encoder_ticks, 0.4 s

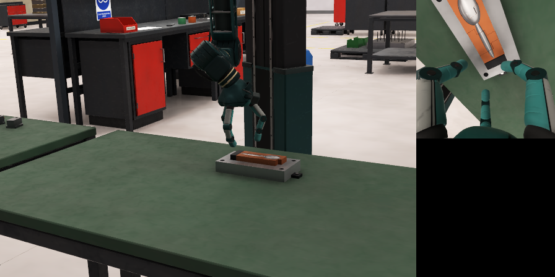R joints -47 -17 120 45 -107 88, 144 194 78, -4 6 -100, 87 -49 -6, 73, tips 0 -46 152, 35 20 152, -41 24 152. Torso joints 802. Base. Camera 958 1482 497, -47 -84 -26, -87 49 -4
1509,1855,3410,2559,831,3051,73,0,-46,152,35,20,152,-41,24,152,802,0,0,2048

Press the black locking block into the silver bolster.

1510,1840,3600,2570,831,3305,124,0,-71,153,61,36,153,-62,35,153,802,0,0,2048
